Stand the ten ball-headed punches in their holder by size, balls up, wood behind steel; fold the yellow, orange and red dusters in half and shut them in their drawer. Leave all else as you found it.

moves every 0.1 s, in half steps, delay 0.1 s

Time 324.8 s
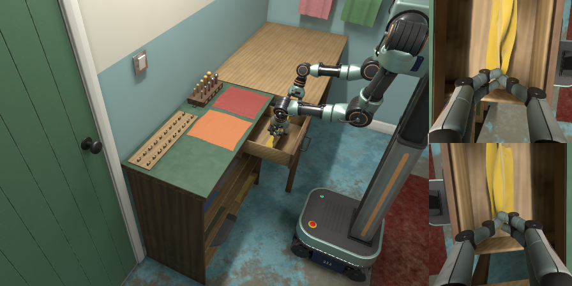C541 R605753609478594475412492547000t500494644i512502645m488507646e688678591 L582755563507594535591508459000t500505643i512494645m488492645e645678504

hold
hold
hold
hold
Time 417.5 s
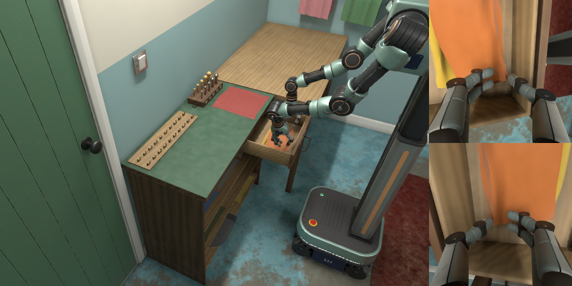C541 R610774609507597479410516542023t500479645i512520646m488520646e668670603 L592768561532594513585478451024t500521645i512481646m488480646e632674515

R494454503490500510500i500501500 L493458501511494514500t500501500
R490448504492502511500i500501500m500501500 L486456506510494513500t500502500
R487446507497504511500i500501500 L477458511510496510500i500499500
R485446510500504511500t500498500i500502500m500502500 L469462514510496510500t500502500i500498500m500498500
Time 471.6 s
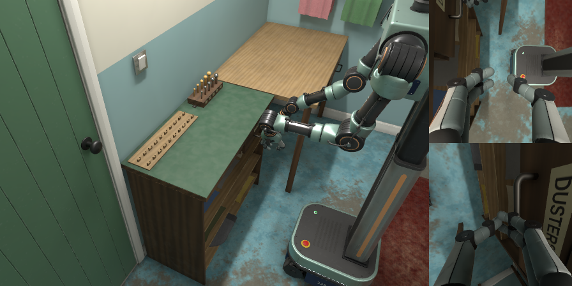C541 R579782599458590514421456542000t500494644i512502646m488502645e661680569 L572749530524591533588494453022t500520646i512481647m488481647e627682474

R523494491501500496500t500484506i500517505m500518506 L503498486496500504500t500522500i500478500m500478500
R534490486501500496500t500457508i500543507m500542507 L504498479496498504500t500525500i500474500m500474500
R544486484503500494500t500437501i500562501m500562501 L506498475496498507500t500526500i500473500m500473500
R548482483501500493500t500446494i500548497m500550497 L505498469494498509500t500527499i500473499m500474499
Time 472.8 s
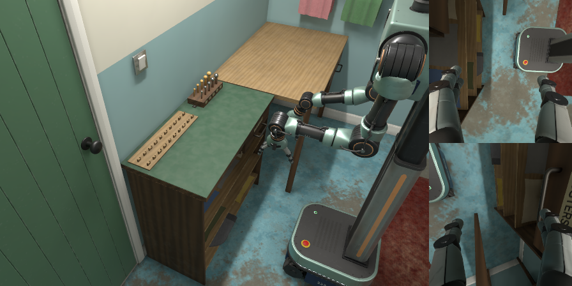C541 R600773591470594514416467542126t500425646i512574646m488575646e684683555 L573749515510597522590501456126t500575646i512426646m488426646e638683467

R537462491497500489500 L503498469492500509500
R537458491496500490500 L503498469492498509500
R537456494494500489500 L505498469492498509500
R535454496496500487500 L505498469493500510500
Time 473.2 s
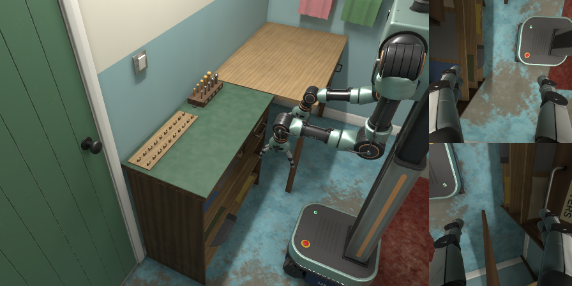C541 R608765589477597511413475543126t500425646i512574646m488574646e690683551 L573749509504599516590503456126t500575646i512426646m488426646e642683465

R534450494494500486500 L505498469494500509500
R531450494494500486500 L505500469493500507500
R525456497494500489500 L504500473493500507500
R520462497496500490500 L503498477493500507500
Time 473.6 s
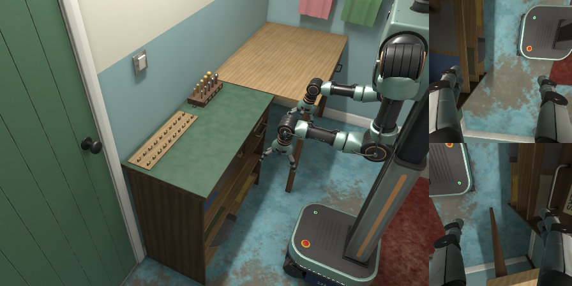C541 R615756588486599507412484544126t500425646i512574646m488574646e693682549 L574748502498599512590507456126t500575646i512426646m488426646e646683461

R516468498497500492500 L503498483492500506500
R510476499497500494500 L503498489492500506500
R506488500
R504496501499500499500
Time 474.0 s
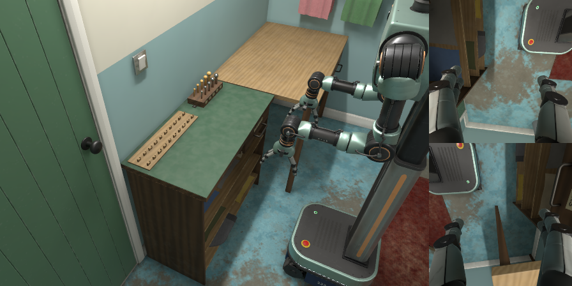C541 R618749588491600504411490544126t500425646i512574646m488574646e693682549 L574749499494600506589508456126t500575646i512426646m488426646e649683461

hold
hold
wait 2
R499498499
hold
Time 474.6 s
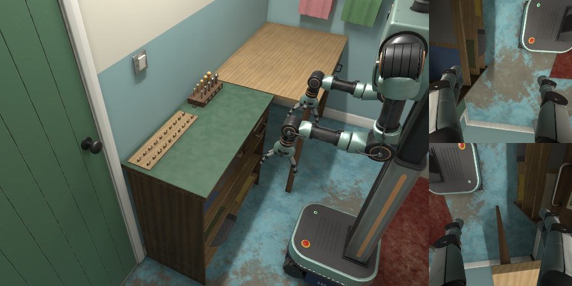C541 R619749588492600504411491544126t500425646i512574646m488574646e694682549 L574749498493600505589508456126t500575646i512426646m488426646e649683461

L501498499
hold
hold
hold
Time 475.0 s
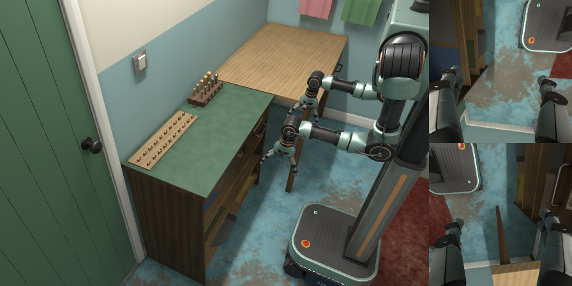C541 R618749588492600504411491544126t500425646i512574646m488574646e693682549 L574748498493600505589508456126t500575646i512426646m488426646e649683461

hold
hold
hold
hold
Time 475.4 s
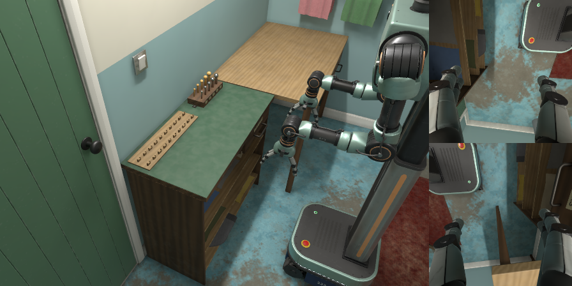C541 R618749588492600504411491544126t500425646i512574646m488574646e693682549 L574748498493600505589508456126t500575646i512426646m488426646e649683461

hold
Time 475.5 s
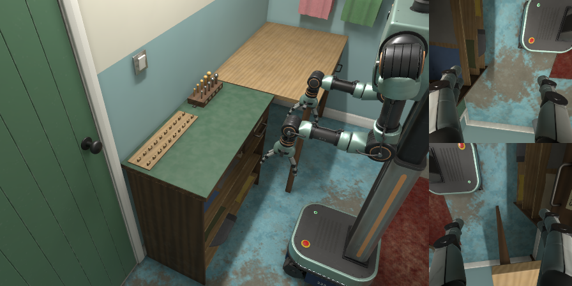C541 R618749588492600504411491544126t500425646i512574646m488574646e693682549 L574748498493600505589508456126t500575646i512426646m488426646e649683461

hold
hold
hold
hold
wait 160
done
